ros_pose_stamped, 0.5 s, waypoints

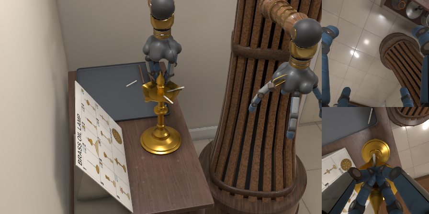R 392 -440 272, 0 0 -100, 73 68 0, 0, tips 0 -8 180, 9 -1 179, 0 10 180, -10 2 180. L 533 -13 289, 0 0 -100, 0 -100 0, 195, tips 0 110 179, 110 0 179, 0 -110 179, -110 0 179. Base. Camera 1589 -261 1134, -76 -12 -63, -15 99 0
right_pose: {position: {x: 0.3916, y: -0.4400, z: 0.2717}, orientation: {x: 0.398, y: 0.917, z: 0.000, w: 0.002}}
right_gripper: {position: 0.0000}
right_thumb: {thumb_x: 0.0000, thumb_y: -0.0083, thumb_z: 0.1796}
right_index: {index_x: 0.0093, index_y: -0.0007, index_z: 0.1795}
right_middle: {middle_x: -0.0002, middle_y: 0.0105, middle_z: 0.1799}
right_ring: {ring_x: -0.0099, ring_y: 0.0020, ring_z: 0.1801}
left_pose: {position: {x: 0.5331, y: -0.0128, z: 0.2895}, orientation: {x: -1.000, y: 0.000, z: 0.001, w: 0.001}}
left_gripper: {position: 0.1954}
left_thumb: {thumb_x: 0.0000, thumb_y: 0.1097, thumb_z: 0.1789}
left_index: {index_x: 0.1098, index_y: 0.0000, index_z: 0.1788}
left_middle: {middle_x: 0.0000, middle_y: -0.1098, middle_z: 0.1788}
left_ring: {ring_x: -0.1098, ring_y: 0.0000, ring_z: 0.1788}
base: {forward: 0.0000, left: 0.0000, turn_left: 0.000}

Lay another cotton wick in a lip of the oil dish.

right_pose: {position: {x: 0.3925, y: -0.4402, z: 0.2679}, orientation: {x: 0.402, y: 0.916, z: 0.000, w: 0.002}}
right_thumb: {thumb_x: 0.0000, thumb_y: -0.0052, thumb_z: 0.1756}
right_index: {index_x: 0.0033, index_y: 0.0003, index_z: 0.1745}
right_middle: {middle_x: -0.0001, middle_y: 0.0035, middle_z: 0.1739}
right_ring: {ring_x: -0.0029, ring_y: 0.0000, ring_z: 0.1741}
left_pose: {position: {x: 0.5332, y: -0.0129, z: 0.2893}, orientation: {x: -1.000, y: 0.000, z: 0.000, w: 0.001}}
